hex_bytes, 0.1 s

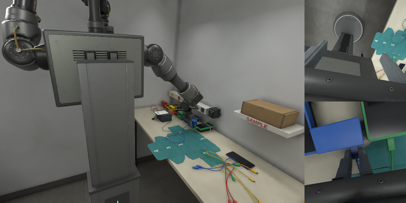R 348 610 1215, 29 95 13, 42 0 -91, 15. L -270 13 912, 0 100 0, 90 0 43, 110. Base. Camera 653, 1 32 95, 100 -3 0

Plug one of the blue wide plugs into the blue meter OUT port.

7EE7FA7FA800800800FF6800800800800800800000800800800
